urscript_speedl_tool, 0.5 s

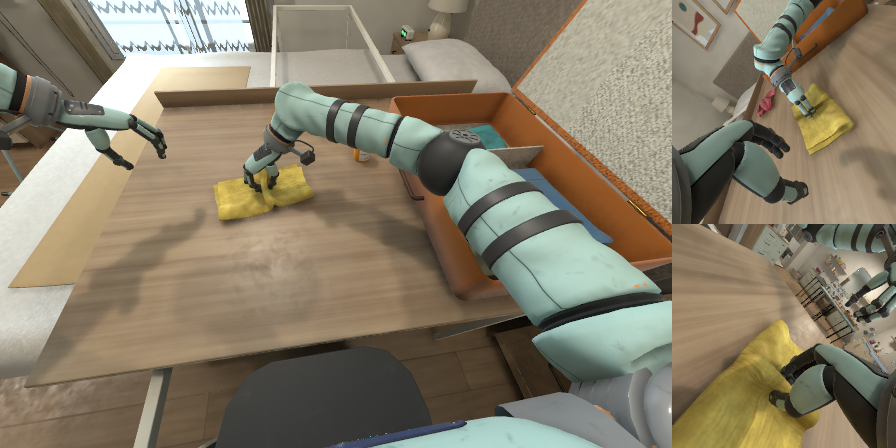R -157 411 374, -1 100 3, -95 -1 -30, 10, tips 13 31 103, 17 51 104, 3 54 105. L -353 295 335, 3 100 2, -80 4 -60, 44, tips 12 -11 105, 18 -67 106, 4 -68 105. Base. Head -9 46. Camera 429, 3 84 55, 100 -3 0

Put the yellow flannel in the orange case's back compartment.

speedl(in_tool([-0.001, -0.010, -0.109, 0.00, 0.00, 0.13]), a=5) # right
rq_move(254) # right
set_thumb([0.000, 0.000, 0.000]) # right
set_index([0.001, -0.002, 0.000]) # right
set_middle([0.000, -0.002, 0.000]) # right
speedl(in_tool([0.000, 0.000, 0.000, 0.00, 0.00, 0.00]), a=5) # left
rq_move(117) # left
set_thumb([0.000, 0.000, 0.000]) # left
set_index([0.000, 0.000, 0.000]) # left
set_middle([0.000, 0.000, 0.000]) # left
set_base([0.000, 0.000, 0.000])
set_head([0.00, 0.00])
